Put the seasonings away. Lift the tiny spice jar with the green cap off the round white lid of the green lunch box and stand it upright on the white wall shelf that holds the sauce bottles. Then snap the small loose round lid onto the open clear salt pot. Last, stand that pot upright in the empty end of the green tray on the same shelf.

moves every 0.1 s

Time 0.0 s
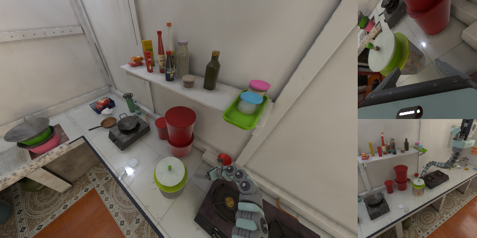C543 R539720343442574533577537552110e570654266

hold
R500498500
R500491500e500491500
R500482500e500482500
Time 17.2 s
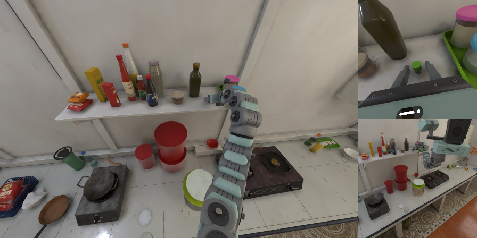C543 R548606415481557580597500523054e554597312

R504485479
R503483470499500501507
R501486461
R496493454500500500506
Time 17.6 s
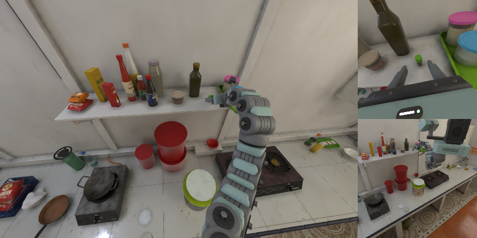C543 R549600401481557580597500523068e561597305

R489506451499498500500
R482514453499496500506
R474522460499493501500
R467529468499490501505
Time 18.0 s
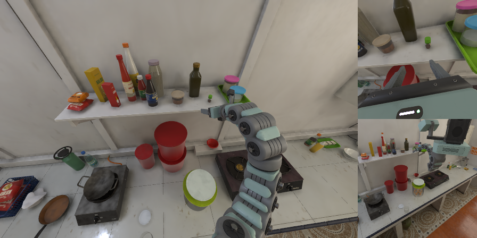C543 R540607383477557579596499528080e569604291

R464535477499489500500
R462538483499488500505
R461539486499487500500
R461538487499487500505e484534496
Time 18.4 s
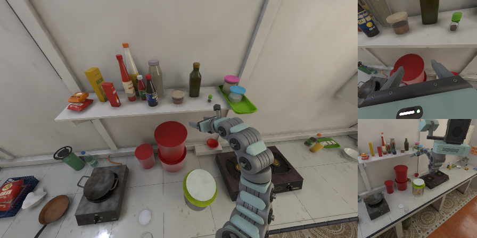C543 R524622376465558573590499544090e567616285

R461539488499487500500e482534496
R461539488499488500504e482531494
R462538487500488500500e483528493
R462539485500488500504e483529492
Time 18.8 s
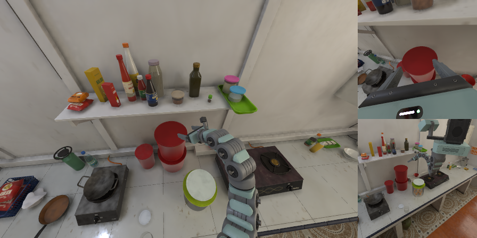C543 R507639370452558566580499560099e560630283

R464537485500488500500
R464539482499488500503
R466539480499488500500
R466538479500488500500
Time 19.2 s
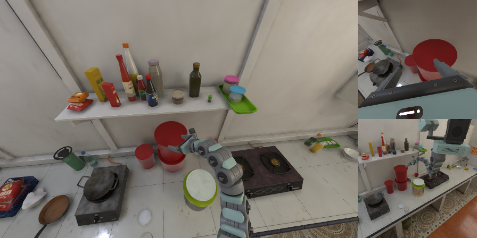C543 R492655363442559556569499573102e553640279

R468539476500488500500e484526488
R469538475500488500504e484525488
R470538474499488500500e485523488
R470538472499488499500e486521487
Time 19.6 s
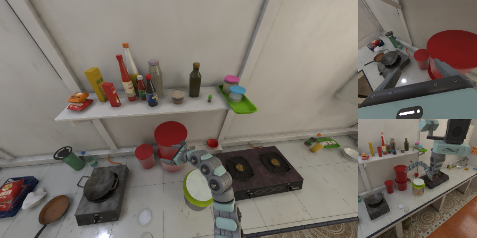C543 R478672352433559544555500584106e547651274

R472537471500488499500e487520486
R473538470500488500503e488520486
R474538468499488500500e488519486
R474536468499489500500e488518486
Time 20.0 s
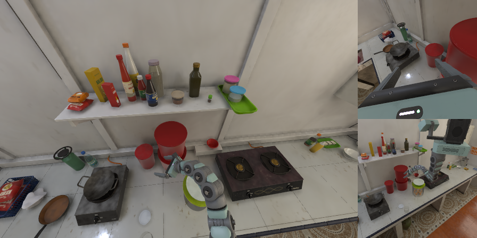C543 R467688339426560531539500592109e541660267

R475535468500489499500e488517486
R476537466500488499500e488517486
R478537465499488500500e488516486
R479536464499489500500e488515486
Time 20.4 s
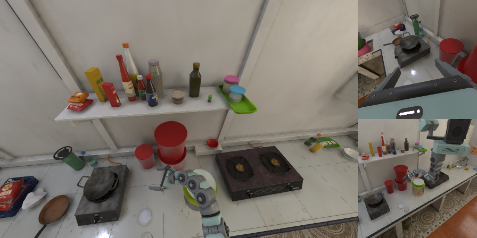C543 R457704325422560518523500597109e536667261

R479535464500489499500e488514486
R479536463500489499500e488514487
R480535463499489499500e488514488
R481535463499489499500
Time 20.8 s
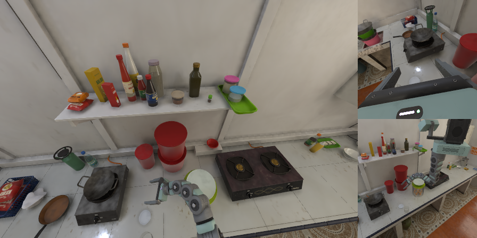C543 R448719309421561505507500600109e531673256

R482531467500490500500
R484528470500491500500
R486524474500492499500
R488521478500494499500
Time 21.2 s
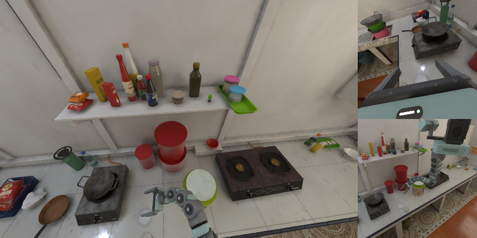C543 R441731296421561495494500600109e526678252

R490517483500495500500
R493514486500496500500
R496508491500497499500
R499504496
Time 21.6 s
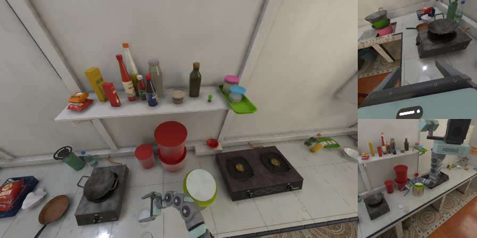C543 R438736291421561491489500599109e524679251

hold
hold
hold
R500502500
R500505500e497506498
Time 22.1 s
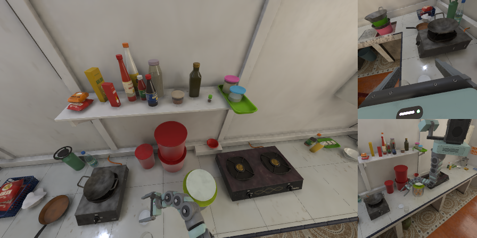C543 R438736291422561491489500599109e524679251

R500510500e497512498
R500516500e499517499
R500521500e500520500
R500525500e500522500
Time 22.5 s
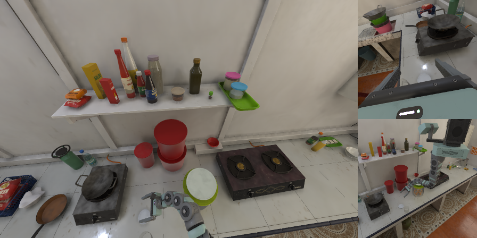C543 R438737291422561491489500599109e523679251

R500525500e499523500
R500524500e499522500
R500520500e500521500
R500519500e501521500
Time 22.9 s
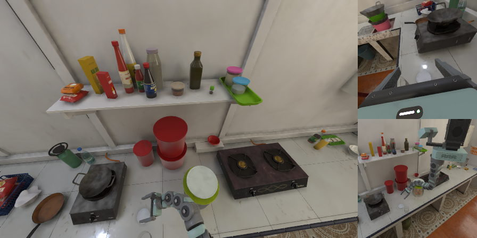C543 R438737291422561491489500599109e523679251

R500521500e500522500
R500522500e500522500
R500522501e500522500
R500522500e500522500
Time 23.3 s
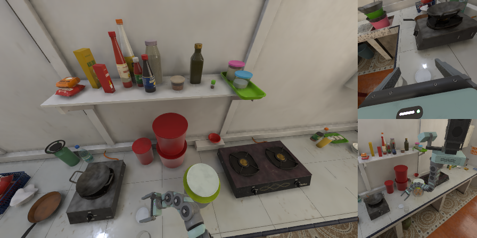C543 R438738291422561491489500599109e523679251

R499522500e500522500
R500522500e500522500
R500521500e500522500
R500522500e500522500
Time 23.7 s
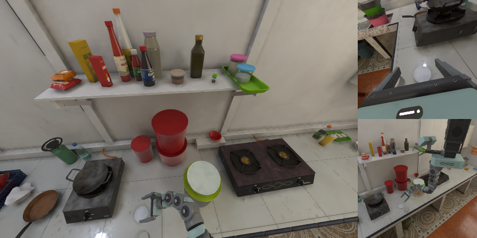C543 R438737291422561491489500599109e523679251

R500522500e500522500
R500521500e500521500
R500520500e500520500
R500520500e500520500
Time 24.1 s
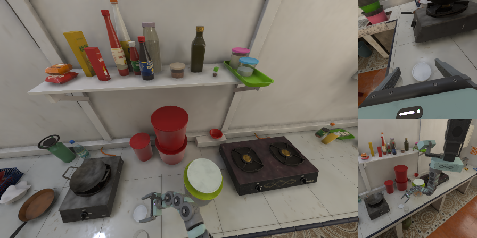C543 R438738291422561491489500599109e523679251

R500519500e500520500
R500516500e501520500
R500512500e501517500
R500507500e501510500
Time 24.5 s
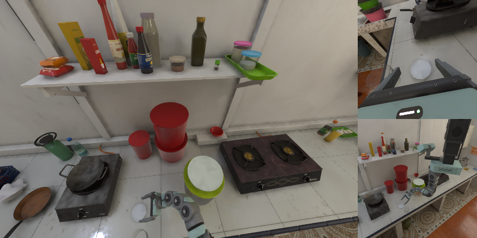C543 R438736291422561491489500599109e523679251

Re500503500
hold
hold
hold
R499501500
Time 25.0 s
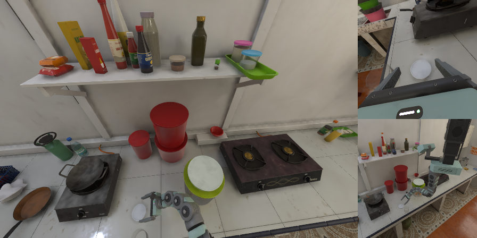C543 R438736291422561491489500599109e523680251

R495508500
R490516500
R485522500
R483526500
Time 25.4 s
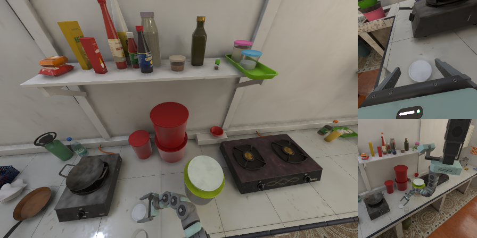C543 R433743291421561490488501599109e519681252

R484528499
R487526499
R490522499
R493519500501500499500
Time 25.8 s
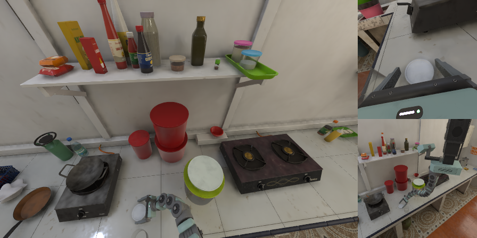C543 R428753291421561490488501599109e512683255

R497515500
R499511499
hold
hold
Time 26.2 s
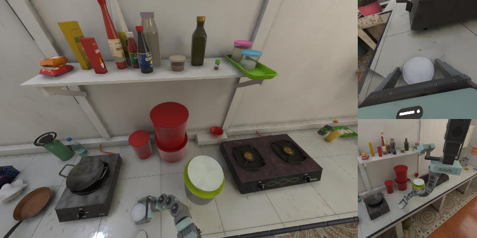C543 R427756291422561491488500599109e510684256

R500501500
R500500500500500500480
hold
hold
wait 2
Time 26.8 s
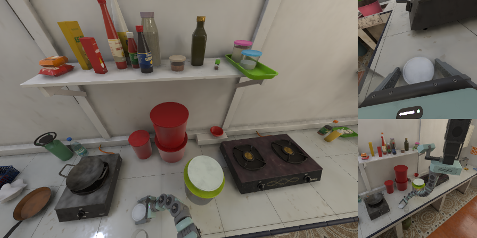C543 R427756291421561491488500599105e510684256

hold
hold
hold
R500498500
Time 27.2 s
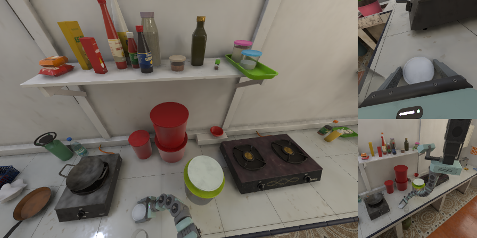C543 R427756291421561491488500599097e510684256

R501491499
R501482499500501500500
R502474497500502500500e510497486
R503466495500503500500e513496482
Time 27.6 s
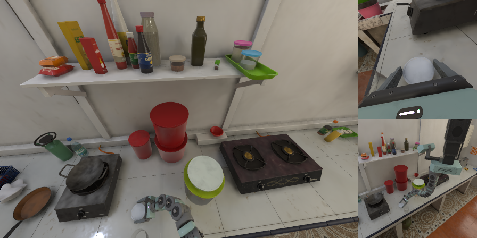C543 R428748290422562493490500600097e513683253

R507459492500504501500e518495477
R512458485500506501500e523495470
R517463476499509501500e526495459
R521472468499511502500e528496448
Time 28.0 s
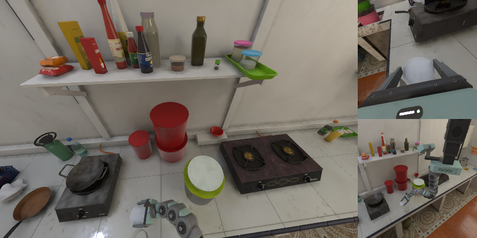C543 R433731283422563501501500600097e522680240

R525484463499512502500e528497439
R527494461500513501500e526496435
R526500462500513501500e523494435
R526502465500512501500e520492439
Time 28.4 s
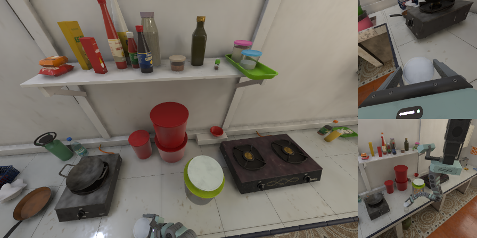C543 R445729267423562515519500598097e533678214

R524504469500511501500
R521503472500510501500
R518503476500509500500
R514503480500507500500
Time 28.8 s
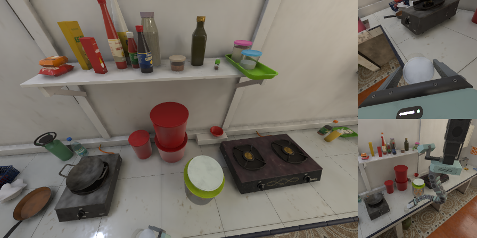C543 R453730255426562526533500595097e539674193

R511502486500505500500
R508501491500504500500
R504501493
R502501496
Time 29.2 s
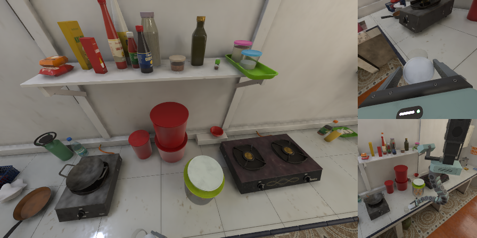C543 R456730251427562529537500593097e540672186

hold
R500500500
hold
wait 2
R494501503501501504500
